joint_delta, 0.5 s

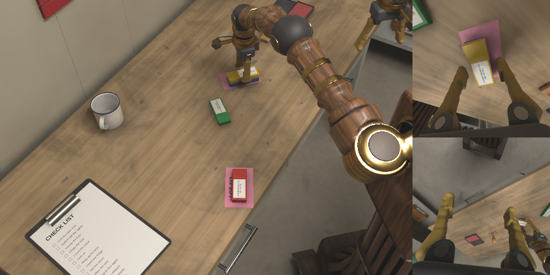R joints 119 7 79 86 119 85 -105, 429 34 241, 0 0 -100, 0 100 0, 100. L joints 110 15 4 52 -10 -57 -94, 607 363 45, 0 0 -100, 100 6 0, 58. Torso joints 327. Camera -431 639 1077, 61 -8 -79, -19 -98 -5

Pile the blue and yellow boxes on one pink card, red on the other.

R500500500501500500500500 L706495459721488521526536
